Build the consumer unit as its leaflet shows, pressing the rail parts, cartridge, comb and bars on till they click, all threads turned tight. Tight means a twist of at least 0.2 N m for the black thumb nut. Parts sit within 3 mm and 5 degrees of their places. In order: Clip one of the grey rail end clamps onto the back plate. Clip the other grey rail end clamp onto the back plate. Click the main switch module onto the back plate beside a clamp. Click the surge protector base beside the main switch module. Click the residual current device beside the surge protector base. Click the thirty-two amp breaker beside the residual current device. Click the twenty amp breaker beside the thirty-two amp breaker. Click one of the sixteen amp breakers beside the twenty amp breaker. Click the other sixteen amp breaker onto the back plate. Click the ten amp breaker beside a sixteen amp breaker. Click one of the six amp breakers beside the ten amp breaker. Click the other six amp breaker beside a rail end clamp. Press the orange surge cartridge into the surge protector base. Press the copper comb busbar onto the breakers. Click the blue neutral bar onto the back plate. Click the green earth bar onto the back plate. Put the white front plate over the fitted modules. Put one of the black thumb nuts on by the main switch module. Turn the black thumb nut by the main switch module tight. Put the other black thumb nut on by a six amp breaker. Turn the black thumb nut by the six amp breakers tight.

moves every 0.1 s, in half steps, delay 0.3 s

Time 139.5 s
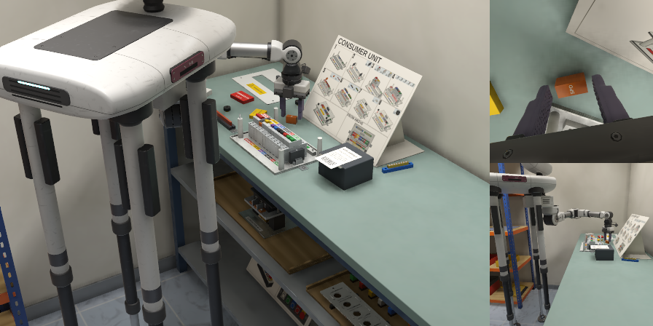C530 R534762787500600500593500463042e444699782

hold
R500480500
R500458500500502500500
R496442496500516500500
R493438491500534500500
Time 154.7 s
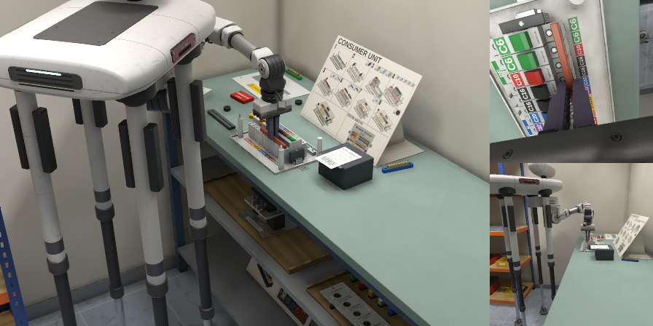C530 R518751730501600500415500448006e462684800

R498498498500500500510
R496500498500500500507
hold
hold
R500500500
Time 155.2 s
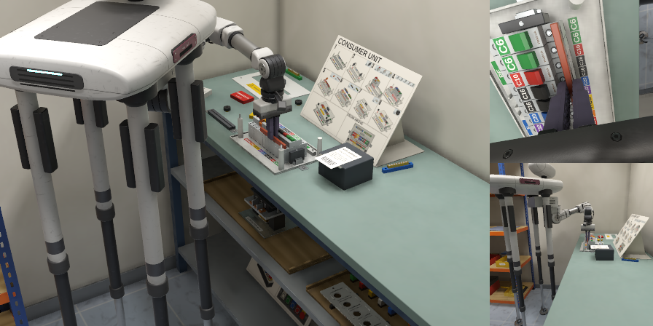C530 R518751730500600500415500447006e462684800

hold
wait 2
R504478498500498500510
R513458493502494498500
R542452477503484492500
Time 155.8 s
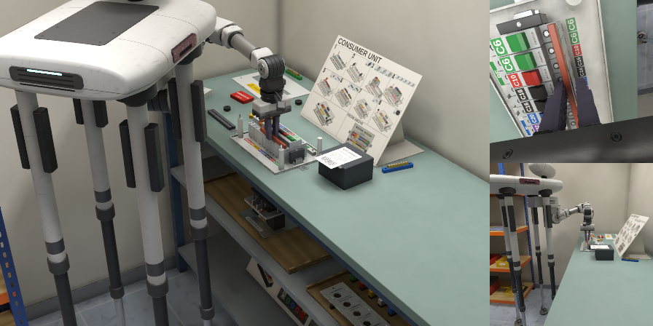C530 R517751730500600500415500448013e462684800

R571454461503472488500
R594474446503462486500
R608486439503456482500e600494446
R614492435501452478500e602518447
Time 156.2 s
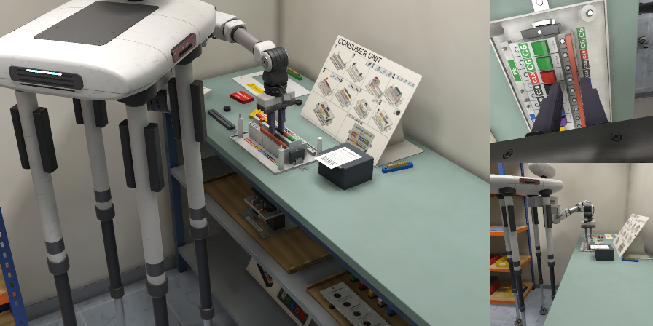C530 R523743726503600501420503441023e465680798

R614498437499450478500e592512440
R616500444497448478500e581498433
R620500450496448476500e570498434
R623502460494448474500
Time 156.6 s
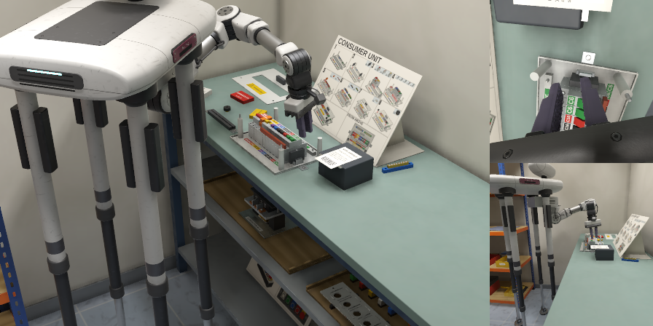C530 R545740714515599506444513418023e484678787

R626506470492450473500
R629508482490450473500
R631510495488452473500
R632516507488456473500
